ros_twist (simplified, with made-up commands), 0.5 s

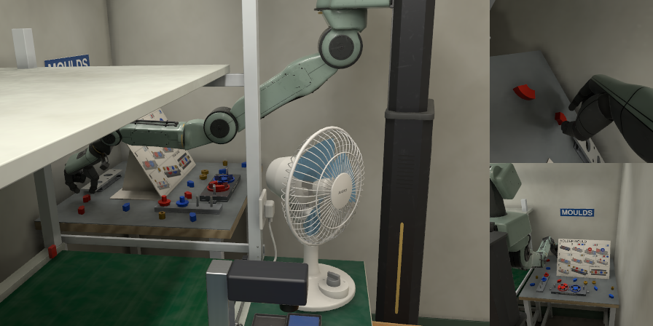R 898 140 846, 19 -36 -91, 94 34 6, 15, tips 20 32 148, 20 81 150, 8 52 90, -13 48 79. Base. Camera -149 1437 1371, 33 -90 -27, -94 -33 -3

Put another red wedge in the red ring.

twist: {linear: {x: 0.003, y: -0.001, z: -0.002}, angular: {x: -0.01, y: 0.00, z: 0.00}}
gripper: {position: 0.016}
thumb: {thumb_x: 0.000, thumb_y: 0.000, thumb_z: 0.000}
index: {index_x: 0.000, index_y: 0.000, index_z: 0.000}
middle: {middle_x: 0.000, middle_y: 0.000, middle_z: 0.000}
ring: {ring_x: 0.000, ring_y: 0.000, ring_z: 0.000}
cmd_vel: {linear: {x: 0.000, y: 0.000}, angular: {z: 0.000}}
